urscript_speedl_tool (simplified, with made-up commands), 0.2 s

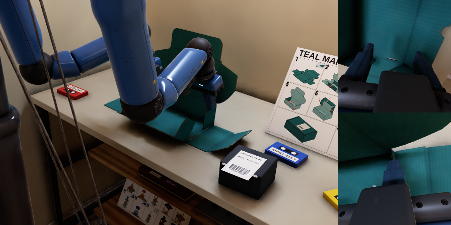R 149 586 1198, 25 92 29, 77 0 -64, 0. L -46 574 1234, 18 98 6, -64 16 -75, 73. Base. Camera 680, 1 46 89, 100 -2 0

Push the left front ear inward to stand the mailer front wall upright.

right: speedl(in_tool([0.000, 0.000, 0.000, 0.00, 0.00, 0.00]), a=5)
right: rq_move(255)
left: speedl(in_tool([-0.147, 0.147, -0.053, 0.34, -0.25, 0.05]), a=5)
left: rq_move(57)
set_base([0.000, 0.000, 0.00])
